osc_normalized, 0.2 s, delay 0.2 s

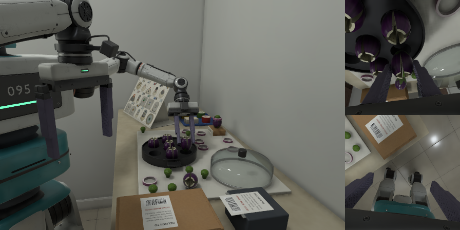R 302 41 257, 0 0 -100, 0 -100 0, 128. L 306 523 89, 39 -47 -79, 77 64 0, 48. Base. Camera 707 -259 455, -49 82 -28, 85 52 2

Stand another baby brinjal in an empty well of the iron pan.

[0.000, 0.000, 0.000, 0.000, 0.000, 0.000, -1.00, 0.001, 0.000, -0.062, 0.000, 0.005, 0.000, 0.29, 0.000, 0.000, 0.000]
